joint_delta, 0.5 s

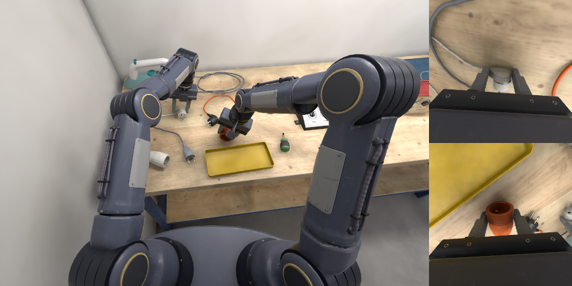R joints -23 41 -9 98 -5 33 35, 518 -44 28, 20 24 -95, 26 92 29, 49. L joints -9 72 5 33 -35 91 28, 649 154 24, -12 22 -97, 17 -96 -24, 46. Torso joints 525. Camera 47 1 628, 58 1 -82, 1 -100 0

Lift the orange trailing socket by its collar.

R528483514418563678534490 L485405520603476461565490
